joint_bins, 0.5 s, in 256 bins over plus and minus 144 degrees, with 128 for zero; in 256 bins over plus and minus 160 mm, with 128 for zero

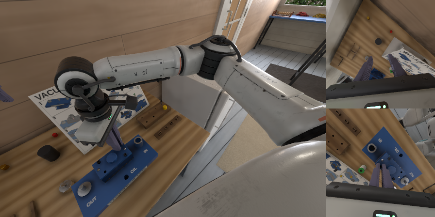R joints 93 10 -88 99 -86 92 -150, 381 26 936, 0 0 -100, -86 51 0, 8. L joints 116 38 -99 70 -73 103 -83, 540 282 1087, 0 0 -100, 91 -41 0, 54. Torso joints 341. Base. Camera 143 -34 1311, 63 -29 -72, -42 -91 0

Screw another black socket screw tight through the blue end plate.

128 128 128 128 128 128 159 1 128 128 128 128 128 128 128 109 128 128 128 128
